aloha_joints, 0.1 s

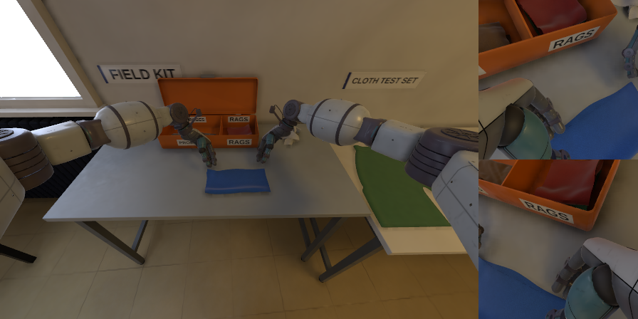R joints 99 35 -90 69 108 -71 33, 766 -107 882, -69 37 -63, 72 21 -66, 27, tips 22 34 153, 30 82 155, 6 82 154. L joints 99 39 -93 74 109 -69 33, 741 133 881, -69 -37 -62, -71 22 67, 27, tips 21 -35 153, 30 -82 155, 6 -82 155. Torso joints 481. Base. Head 0 45. Camera 196 0 1447, 71 0 -71, 0 -100 0
[1.736, 0.679, -1.618, 1.294, 1.910, -1.207, 0.582, 0.23, 0.021, -0.035, 0.153, 0.030, -0.082, 0.155, 0.006, -0.082, 0.155, 1.720, 0.602, -1.576, 1.205, 1.881, -1.233, 0.579, 0.23, 0.022, 0.034, 0.153, 0.030, 0.082, 0.155, 0.006, 0.082, 0.154, 0.481, 0.000, 0.000, 0.000, 0.001, 0.786]

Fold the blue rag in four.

[1.741, 0.662, -1.608, 1.253, 1.916, -1.228, 0.563, 0.23, 0.021, -0.034, 0.153, 0.030, -0.082, 0.155, 0.006, -0.082, 0.155, 1.727, 0.584, -1.567, 1.162, 1.886, -1.253, 0.559, 0.24, 0.022, 0.034, 0.153, 0.030, 0.082, 0.155, 0.006, 0.082, 0.154, 0.481, 0.000, 0.000, 0.000, 0.001, 0.786]
